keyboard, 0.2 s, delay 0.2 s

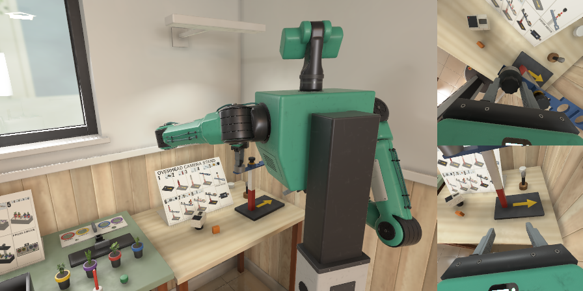R 342 570 1203, -54 64 55, 72 0 70, 69. L 98 438 1284, -1 100 0, 47 0 88, 46. Base. Camera 766, -1 26 96, 100 3 0

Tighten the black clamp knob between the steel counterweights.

L> e20 x46
